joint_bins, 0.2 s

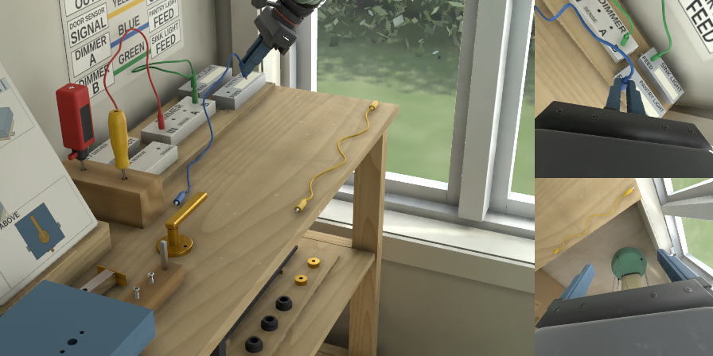R joints 127 19 -143 120 109 -42 76, 638 -70 341, 0 0 -100, 0 -100 0, 110. L joints 76 13 -107 67 45 -80 -51, 964 67 109, 43 47 -77, 83 -54 13, 11. Torso joints 881. Camera -252 1356 795, 59 -65 -48, -75 -66 -2

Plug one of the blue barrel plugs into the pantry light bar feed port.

128 128 128 128 128 128 128 255 129 116 111 113 115 127 117 0 129
